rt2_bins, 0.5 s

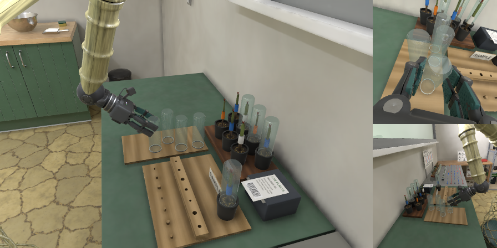R 671 -181 122, 55 -56 -61, -72 -70 -1, 45. Base. Camera 133 -760 644, 66 51 -55, 62 -79 1

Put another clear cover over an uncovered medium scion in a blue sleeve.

0 128 128 166 128 128 128 156 128 128 128
